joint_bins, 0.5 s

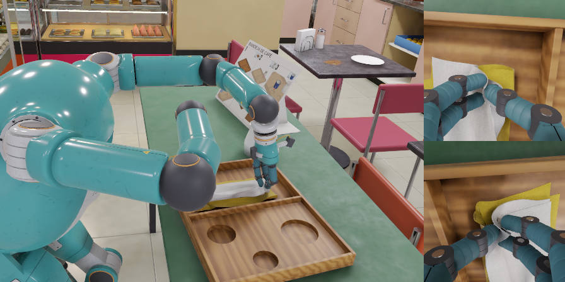R joints 116 52 -76 126 84 -84 -11, 412 -35 845, 16 7 -98, -36 93 1, 0, tips 0 -4 144, 12 15 144, -12 9 148. L joints 117 41 -76 84 -97 89 1, 584 37 844, 17 7 -98, 38 -93 0, 0, tips 0 -2 142, 12 -17 145, -12 -17 146. Torso joints 359. Base. Camera 436 -910 1466, -1 88 -47, 100 4 6

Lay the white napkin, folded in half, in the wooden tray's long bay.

129 132 131 128 132 127 125 106 128 108 129 128 137 129 128 147 128 131 126 129 124 130 130 126 171 128 158 128 128 109 128 128 110 128 128 128 128 128
